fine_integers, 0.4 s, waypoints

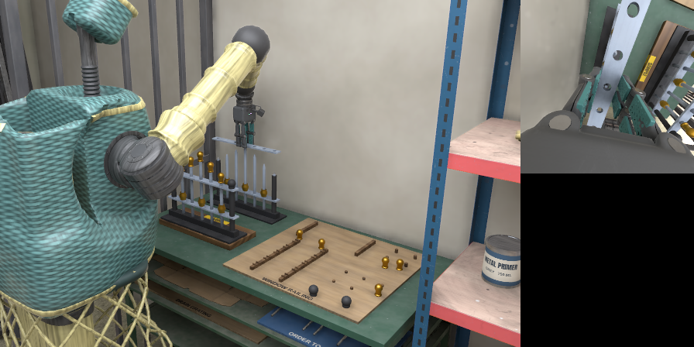R 809 182 296, 0 -1 -100, -100 -7 0, 30. Base. Camera -709 -1331 915, 69 65 -33, 69 -73 0
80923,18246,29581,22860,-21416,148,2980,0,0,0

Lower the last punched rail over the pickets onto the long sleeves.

80918,18186,25600,22865,-21423,170,130,2,0,-3
